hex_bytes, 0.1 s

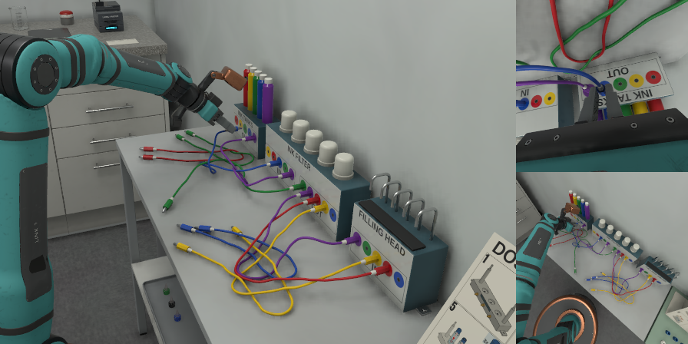R -70 622 1466, 67 69 28, -39 0 92, 13. Camera 710, 1 46 89, 100 -2 0

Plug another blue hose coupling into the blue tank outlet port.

800800800800800800FF7
